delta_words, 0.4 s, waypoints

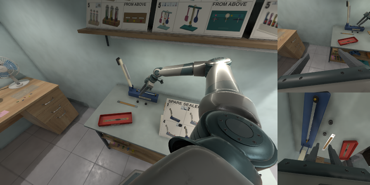R 22 590 630, -51 86 5, -10 0 -100, 40. L -594 388 79, 8 63 77, 100 -9 -4, 128. Base. Head -36 43. Camera 731, 0 68 73, 100 0 0

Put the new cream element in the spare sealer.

R right 159 cw 5 L right 0 B500500500
